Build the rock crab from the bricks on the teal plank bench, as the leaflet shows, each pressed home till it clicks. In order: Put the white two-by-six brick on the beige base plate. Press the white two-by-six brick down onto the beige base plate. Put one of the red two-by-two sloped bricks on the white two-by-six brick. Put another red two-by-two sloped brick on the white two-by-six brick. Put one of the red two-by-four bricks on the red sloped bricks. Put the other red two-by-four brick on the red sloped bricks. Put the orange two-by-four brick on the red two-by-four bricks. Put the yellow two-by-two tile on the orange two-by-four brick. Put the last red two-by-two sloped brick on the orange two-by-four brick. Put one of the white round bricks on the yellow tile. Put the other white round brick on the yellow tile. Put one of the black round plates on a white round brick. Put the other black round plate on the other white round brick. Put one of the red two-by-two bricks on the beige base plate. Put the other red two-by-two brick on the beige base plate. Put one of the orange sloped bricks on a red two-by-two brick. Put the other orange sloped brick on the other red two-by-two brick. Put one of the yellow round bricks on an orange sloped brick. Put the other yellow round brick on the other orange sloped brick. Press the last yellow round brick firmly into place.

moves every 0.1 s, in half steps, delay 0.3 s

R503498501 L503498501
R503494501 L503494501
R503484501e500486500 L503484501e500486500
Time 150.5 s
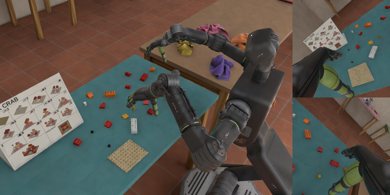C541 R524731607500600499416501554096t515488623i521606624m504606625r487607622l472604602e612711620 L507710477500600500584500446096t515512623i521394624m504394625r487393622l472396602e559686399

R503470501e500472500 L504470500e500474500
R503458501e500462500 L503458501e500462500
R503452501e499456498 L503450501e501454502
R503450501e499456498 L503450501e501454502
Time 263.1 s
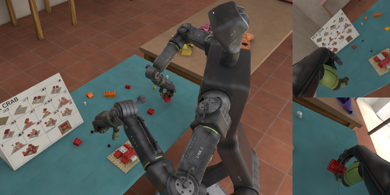C541 R539775573500600499590500544026t515527624i524568625m506568625r490540559l479539554e563690607 L474708437500600500575500434022t515479624i515427625m506456574r490460566l478460559e531677359

R440492398500434500500e399490406
R441492400498432501500e410482400
R440492401499430503500r500501499l500501499
R442494402499428503500
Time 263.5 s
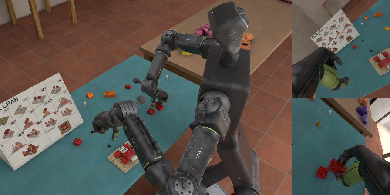C541 R525773551500600500561500579026t515527624i524568625m506568625r490541557l479540552e542693592 L474708437500600500575499434022t515479624i515427625m506456574r490460566l478460559e531677359

R442494402498430501500
R441492402500430500500
R441492402500432500500e472492420
R442492402498434501500e480496427
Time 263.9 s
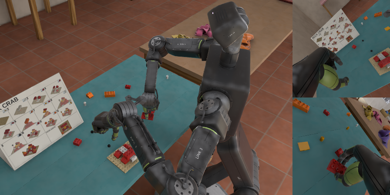C541 R512772528500600499512501599026t515527624i524568625m506568625r490542556l478541551e525690570 L474708437500600500575500434022t515479624i515427625m506456574r490460566l478460559e531677359

R441492400498436501500e490514438
R440494401499442503500e502540452
R441498404496448502500e509554457
R449504414498456501500e514556457
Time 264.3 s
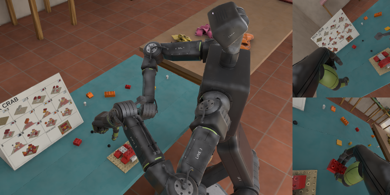C541 R498771506501600499461501592026t515527624i524568625m506568625r490542556l478541551e518688552 L474708437500600500575500434022t515479624i515427625m506456574r490460566l478460559e531677359

R457510430499466503500e516554458
R473520457499480503500e518548475
R490524485498492501500e517542489
R500518500e512528498
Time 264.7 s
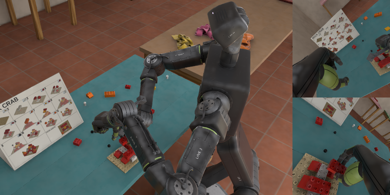C541 R484772484501600499428502570026t515527624i524568625m506568625r490542556l478541551e520701539 L474708437500600500575500434022t515479624i515427625m506456574r490460566l478460559e531677359

hold
R502500504499500503500
hold
hold
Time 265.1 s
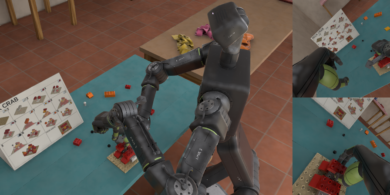C541 R483775482501600499426502567026t515527624i524568625m506568625r490542556l478541551e523707537 L474708437500600500575500434022t515479624i515427625m506456574r490460566l478460559e531677359

R504504498
R504510498e508516494
R504510498501500502500e511522494
R503510501e511518499
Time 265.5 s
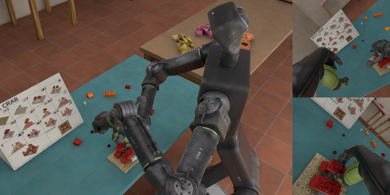C541 R483776482501600499425501567026t515527624i524568625m506568625r490542556l478541551e523707537 L474708437500600500575500434022t515479624i515427625m506456574r490460566l478460559e531677359

R503508501e510518497
R501506502e510516497
hold
hold
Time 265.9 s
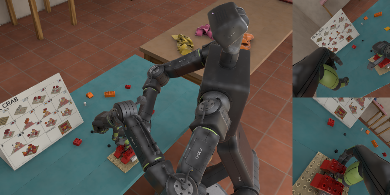C541 R483778481500600499425501566026t515527624i524568625m506568625r490542556l478541551e524710536 L474708437500600500575500434022t515479624i515427625m506456574r490460566l478460559e531678359

hold
R503508501
R503518501
R504526500
R507528501
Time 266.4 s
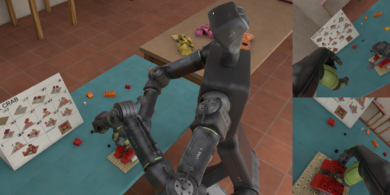C541 R483779481500600499425501567026t514527624i524567625m506567625r490542556l478541551e526712536 L474708437500600500575500434022t515479624i515427625m506456574r490460566l478460559e531678359

R506526499
hold
hold
hold
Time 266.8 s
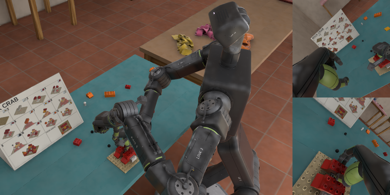C541 R483780481499600499426500567025t514527624i523567625m506567624r490542556l478541551e526713536 L474708437500600500575500434022t515479624i515427625m506456574r490460566l478460559e531678359

R500498500500500500500t502515496i499492498m500493498e506510499
R501496502t501500500i500499500m500499500e510518502
Rt500498500i500502500m500502500e509514500
Rt500498500i500503500m500503500
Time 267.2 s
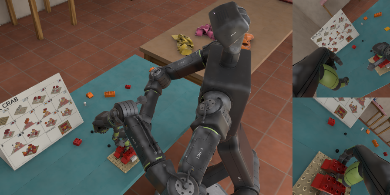C541 R483780481499600499426500567026t514526624i523567625m506567624r490542556l478541551e526714535 L474708437500600500575500434022t515479624i515427625m506456574r490460566l478460559e531678359

R504496503i500503500
R502492504i500501500
R501482502i500499500m500499500
R503474501
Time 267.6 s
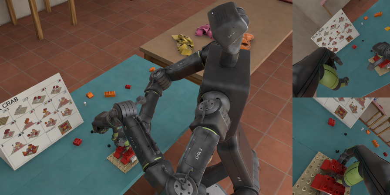C541 R482780481499600499426500567030t514524624i523569625m506569624r490542556l478541551e527715536 L474708437500600500575500434022t515479624i515427625m506456574r490460566l478460559e531678359

R503472501t500499500
R503474501i500501500m500501500r500498503l501498503
R501482502i500502500m500502501r500498506l501498505
Rt501499500r500499505l500499504
